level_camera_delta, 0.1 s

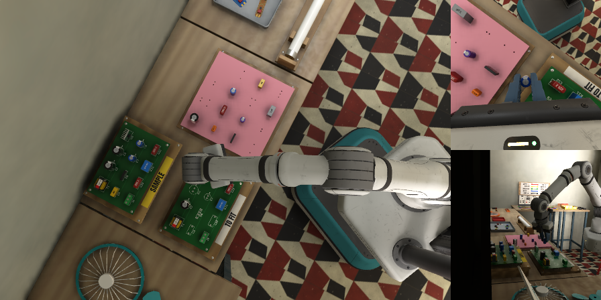R 12 1370 83, 38 92 10, 24 0 -97, 16. Camera 1430, 0 100 9, 100 0 0

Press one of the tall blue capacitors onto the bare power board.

R479499480500451500484
